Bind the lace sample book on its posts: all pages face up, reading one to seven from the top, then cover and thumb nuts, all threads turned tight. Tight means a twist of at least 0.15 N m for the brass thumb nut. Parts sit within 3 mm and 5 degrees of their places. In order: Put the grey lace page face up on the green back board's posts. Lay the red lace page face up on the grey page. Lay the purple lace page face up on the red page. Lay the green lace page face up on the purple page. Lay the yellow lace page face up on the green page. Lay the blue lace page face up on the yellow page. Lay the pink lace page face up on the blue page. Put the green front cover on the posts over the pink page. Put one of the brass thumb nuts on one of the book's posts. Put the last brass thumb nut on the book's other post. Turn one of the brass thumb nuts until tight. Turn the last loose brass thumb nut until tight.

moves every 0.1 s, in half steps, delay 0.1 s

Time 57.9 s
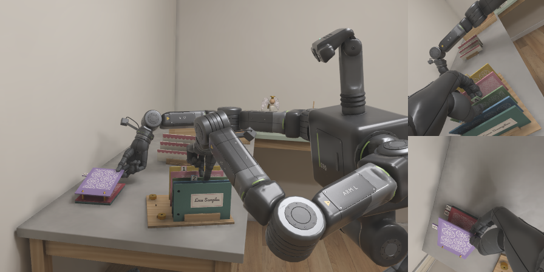C514 R429605545462528412497595531000t515541623i523552625m506551625r490543556l478542551e525566600 L502589496497598519517519403012t515467625i524439625m506439625r490459566l479461559e545582406

hold
R502496498
hold
hold
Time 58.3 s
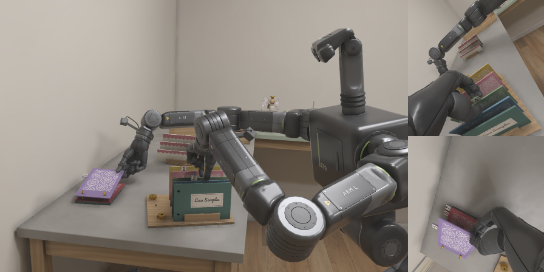C514 R429606545463529412497595532000t515541623i523552625m506551625r490543556l478542551e525566600 L502589496497598519517519403012t515467625i524439625m506439625r490459566l479461559e545582406

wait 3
R504494500
Rt503539476i495480490
hold
hold
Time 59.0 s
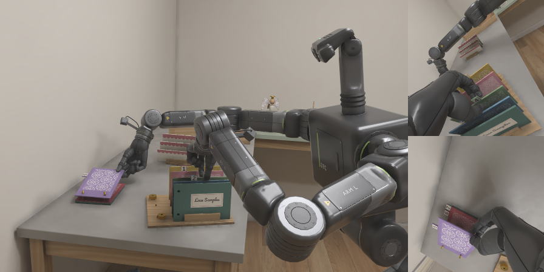C514 R430605545463529412497595533000t515540623i524552625m506551625r490543556l478542551e525566600 L502589496497598519517519403012t515467625i524439625m506439625r490459566l479461559e545582406

R502498498502500500500t501522490i497490495m499487493 Lt500494500i500505500m500505500
R502498498506500498500t500501500i499500500m500499500
R502498496510500495500t500499500i500501500m501501500 Li500505500m500505500
R502498496514500495500t501499500i500502500m503502500 Lt500495500i500506500m500505500
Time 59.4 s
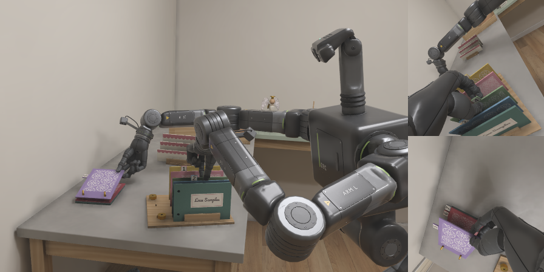C514 R429606545463533413498593536000t515538624i524554626m505552626r490543556l478542551e525565599 L502589496497598519517519403003t515462625i524444626m506444625r490459566l479461559e545582406

R500500494520500493500t500499499i500502499m501502499 Lt500495500i500505500m500505500
R500498494524500491500t500498499i500502499m501503499 Lt501492497i499504498m499504498
R502498496525500489500t500491500i500509500m501511500r500499504l500499503 Lt503474487i497511494m499511493r500500498l500499498
R504498504525500489500t500487501i500513501m500514500r500499503 Lt506460476i495518490m498518488r500500497l501500497
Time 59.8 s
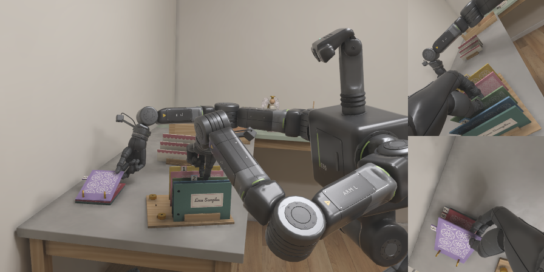C514 R429607545466548419504587550007t515535623i524557625m507557625r490543556l478542551e521561593 L502589496497598519517519403000t515460624i524446625m506446625r490459566l479461559e545582406

R509498514520500491500t500490501i500511501r500498507l501498506 Lt507458473i495521489m498520487
R515494525512500495500i500505500r500499504l500499503 L504496500i494522489m497521487r500500497l501499498
R518478531l500500503 L504492500r500500497l501500498
R518456531r500500502l500500502 L502484500l500500498
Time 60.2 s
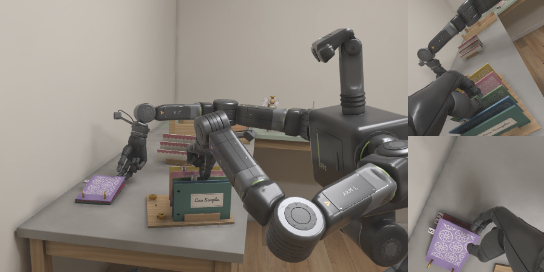C514 R431606550468557424508581558027t515526624i524568625m506568625r490541562l478540556e522558593 L503589496497598519517519403000t515458623i524446625m507446625r491459562l479460556e545581406

R519428521502496506500r500500502 L502464500i494522488r499500497l500500498
R525410511503492514500r500500502 L502442498
R540398504506486530500r500500502l501500501 L502416498r500500497l500499498
R558400503508478544500 L502400498e481436515
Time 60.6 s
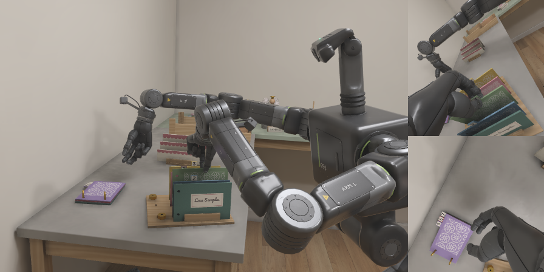C514 R436589553466555424496580560028t515525624i524567625m506568625r490541564l478540558e528552602 L502578496497598519517519403000t515458623i524447625m507446625r490460559l479460553e542575408

R574406502509470556500 L500392502502496500500e483432517
R586408499512466563500r500499501l500499501 L496394504504492498500r500499498l500499498e485434519
R592410497512462569500 L483404511508482494500
R596408495512460573500 L465412518513466487500
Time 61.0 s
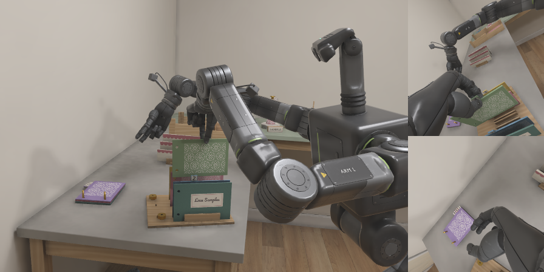C514 R452570554461545420450563559028t515525624i524567625m506568625r490540566l478539559e546551622 L501557497497598521523521405000t515458623i524447625m507446625r490459557l478459551e539562412

R598404495512458577500 L447422527521448481500r499498499
R598404495514458577500 L436434536529434474500
R592410497514462573500 L428442542530428472500
R584418497512464567500 L426444544532424472500
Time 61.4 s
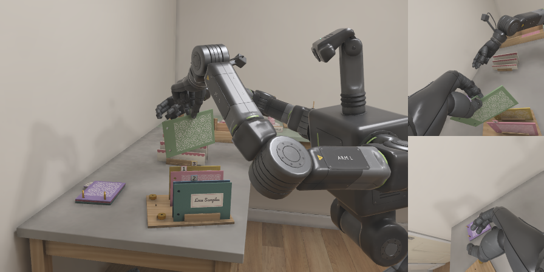C514 R472550553464533413412518543028t515525624i524567625m506568625r490540566l478539559e566556634 L488543505501593538564528429000t515458623i524447625m507446625r490457556l478459551e537553418

R566436498509472552500 L430446542531428474500
R544454498506480536500 L438452538529434476500
R524474497501488520500 L450462529523448483500e496460538
R510490497 L467474520515464489500
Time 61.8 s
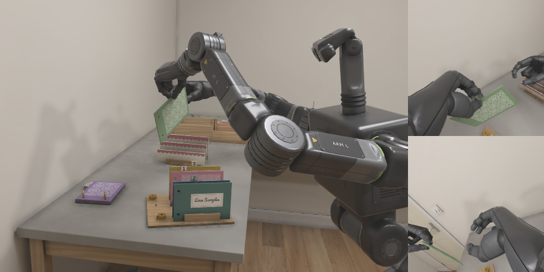C514 R482540553469527409405490529028t515525624i524567625m506568625r490540566l478539559e576559637 L474533514495584555593524471000t515458623i524447625m507446625r490457556l478459551e535545426

L482486509508480494500
L496494502504492498500
hold
hold
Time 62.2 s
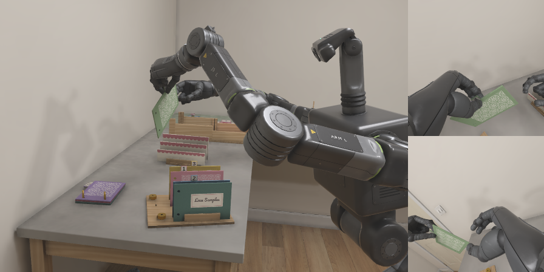C514 R482540553470526408405490529028t515525624i524567625m506568625r490540566l478539559e576559638 L472531516493582557595522480000t515458623i524447625m507446625r490457556l478459551e535543428

hold
R499500488500502500500t500501500i500499500m500499500
R497502474t500505500i500496500m500495500
R494506460500502498500
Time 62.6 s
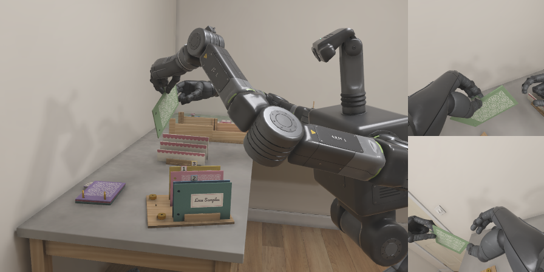C514 R481540551469526409405490530025t515526624i524566625m506567625r490540566l478539559e574558637 L472531516493582557595523480000t515458623i524447625m507446625r490457556l478459551e535543428

R491508454498502498500t500505500i500495500m500495500
R489510455t500504500i500495500m500495500
R490508459t500504500i500495500m500495500
R494504472t500504500i500495500m500495500e475490491
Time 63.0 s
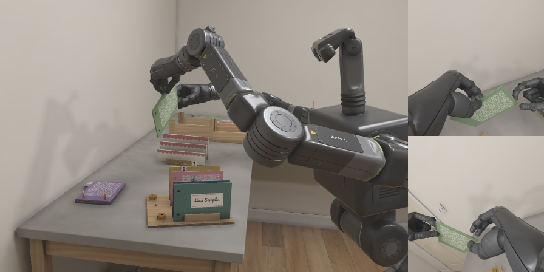C514 R479543542468526409405491530013t515532624i524560625m506560625r490540566l478539559e567557635 L472531515493582557595522480000t515458623i524447625m507446625r490457556l478459551e535543428

R497502484t500504500i500495500m500495500e488490495
Rt500504500i500495500m500495500
Rt500504500i500495500m500495500
Rt500505500i500495500m500495500 Lm497522486
